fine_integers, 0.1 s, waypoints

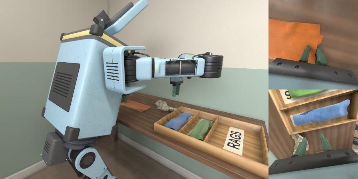R 479 -274 1020, 0 0 -100, -100 -1 0, 45. L 468 220 853, 0 -4 -100, 0 100 -4, 24. Base. Camera -368 -630 1246, 74 64 -22, 66 -75 2
47932,-27359,102041,22344,-22074,-69,4473,46789,21997,85334,-2,-31363,676,2432,0,0,0

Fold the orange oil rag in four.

47915,-27334,102032,22344,-22074,-68,4473,46638,21865,84934,-23,-31326,679,1759,-21,68,3
